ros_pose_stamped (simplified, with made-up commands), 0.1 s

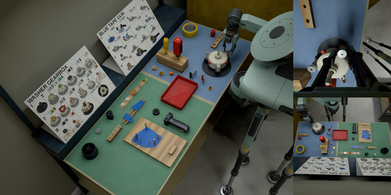R 430 -271 101, 1 0 -100, -100 0 -1, 34. Base. Camera 40 950 1343, 40 -45 -80, -82 -56 -10
pose: {position: {x: 0.4303, y: -0.2709, z: 0.1010}, orientation: {x: -0.706, y: 0.708, z: -0.002, w: 0.005}}
gripper: {position: 0.0342}
base: {forward: 0.0000, left: 0.0000, turn_left: 0.000}

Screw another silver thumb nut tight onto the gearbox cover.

pose: {position: {x: 0.4303, y: -0.2708, z: 0.1024}, orientation: {x: -0.706, y: 0.708, z: -0.002, w: 0.005}}
base: {forward: 0.0000, left: -0.0001, turn_left: 0.000}
